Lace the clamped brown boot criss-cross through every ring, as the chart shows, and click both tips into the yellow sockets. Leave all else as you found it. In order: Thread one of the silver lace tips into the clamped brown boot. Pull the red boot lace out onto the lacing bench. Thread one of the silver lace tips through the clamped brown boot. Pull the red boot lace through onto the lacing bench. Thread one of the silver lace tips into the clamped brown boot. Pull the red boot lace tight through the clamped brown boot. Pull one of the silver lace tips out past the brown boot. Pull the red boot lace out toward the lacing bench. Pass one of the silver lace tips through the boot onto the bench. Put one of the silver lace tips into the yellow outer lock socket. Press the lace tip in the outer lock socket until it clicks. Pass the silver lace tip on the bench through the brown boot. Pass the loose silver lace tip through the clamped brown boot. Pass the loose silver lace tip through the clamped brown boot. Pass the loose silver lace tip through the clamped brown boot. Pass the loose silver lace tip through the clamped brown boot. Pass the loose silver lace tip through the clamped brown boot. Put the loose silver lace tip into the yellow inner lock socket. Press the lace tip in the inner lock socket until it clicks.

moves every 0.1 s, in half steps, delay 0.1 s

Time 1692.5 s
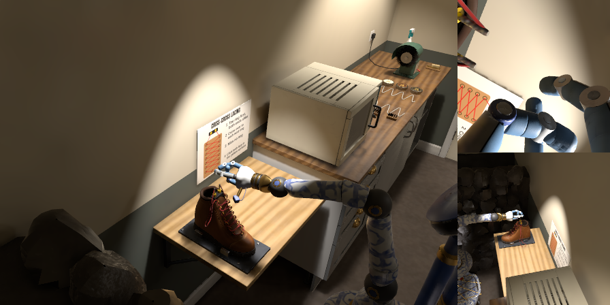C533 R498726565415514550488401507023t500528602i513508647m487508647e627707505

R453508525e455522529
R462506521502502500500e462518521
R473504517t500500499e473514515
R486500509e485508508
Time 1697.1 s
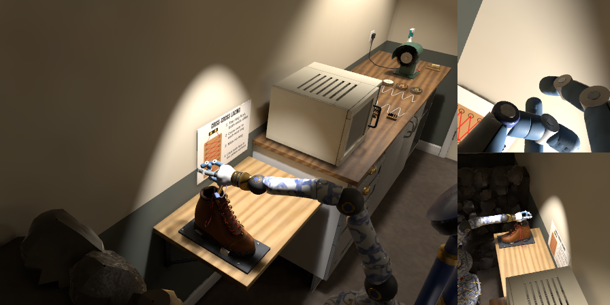C533 R482733575415514550487401507025t500531600i513508647m487508647e611716516

Rt500495503
R498502500t500495503
R496504501t500495503
Rt500496503
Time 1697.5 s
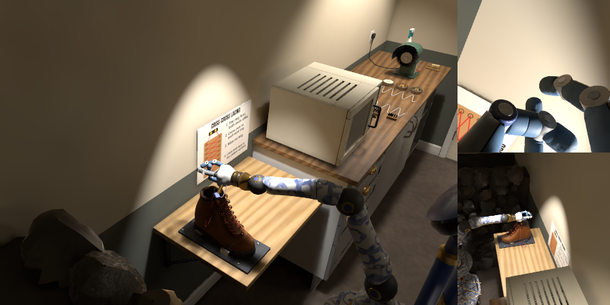C533 R481733575415514550488401507023t500527601i513508647m487508647e611716516

Rt500497501
Rt500500498
Rt500503493
Rt500505490
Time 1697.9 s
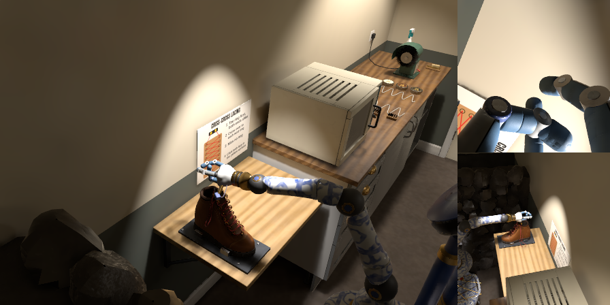C533 R482733575415515550487401507020t500524602i513508647m487508647e610715515

R494504501t500505493
R492506502t500506497
Rt500504504
R490506502t500501509
